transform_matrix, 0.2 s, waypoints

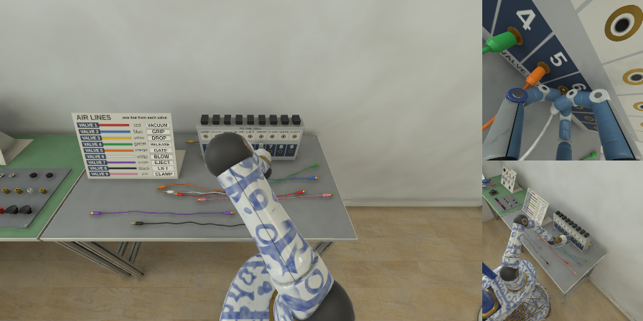R 678 60 921, 86 -7 -51, 15 -91 39, 0, tips 0 -11 134, -2 -3 122, -3 7 132. Base. Head 0 48. Camera 18 151 1594, 67 0 -74, 0 -100 0
matrix: 0.490 0.150 0.859 0.678 0.407 -0.910 -0.074 0.060 0.771 0.386 -0.507 0.921; gripper: 0.000; thumb: 0.000 -0.011 0.134; index: -0.002 -0.003 0.122; middle: -0.003 0.007 0.132
base: 0.000 0.000 0.000
head: -0.001 0.837

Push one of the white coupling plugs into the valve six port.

matrix: 0.421 0.115 0.900 0.679 0.414 -0.907 -0.078 0.059 0.807 0.406 -0.430 0.918; thumb: 0.000 -0.005 0.131; index: 0.002 0.002 0.130; middle: -0.003 0.002 0.130
head: -0.002 0.837
